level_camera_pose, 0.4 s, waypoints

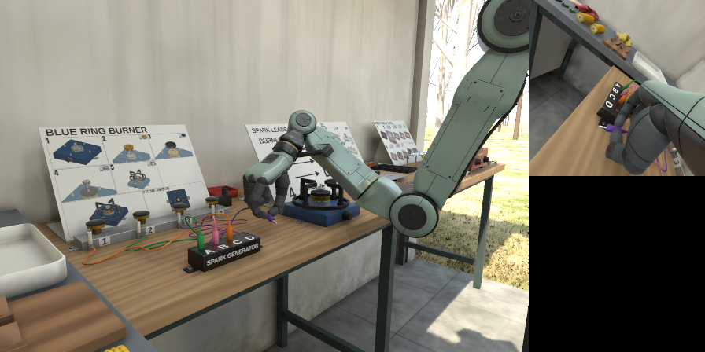R 2 238 776, -9 99 -11, -71 -14 -69, 0, tips 22 41 128, 25 67 130, 8 53 76, -13 51 68. Camera 1152, 0 17 99, 100 0 0
R501559444491599489429486431000t500500500i500500500m500500500r500500500

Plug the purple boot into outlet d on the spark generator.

R498554442467594503440482422000t500505498i501496498
